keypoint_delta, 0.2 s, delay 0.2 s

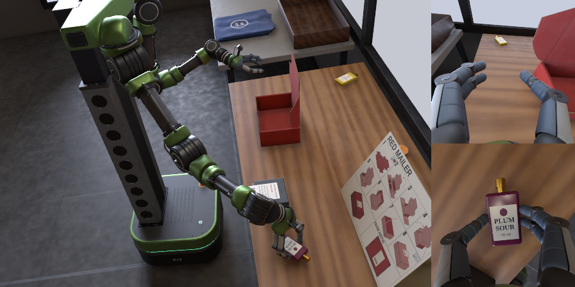R 77 1188 775, 21 95 -23, -72 -1 -69, 51, tips 0 -32 145, 12 35 147, -12 36 146. L 49 1083 1704, 94 34 -2, -2 0 -100, 58, tips 0 38 145, 12 -37 146, -12 -37 146. Base. Camera 1235, -10 67 74, 99 15 0

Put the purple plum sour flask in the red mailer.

R486449580491500498520500511t500514497i500485498m500488498 L500500501499500494499500503t500500500i500500500m500500500 B500500500
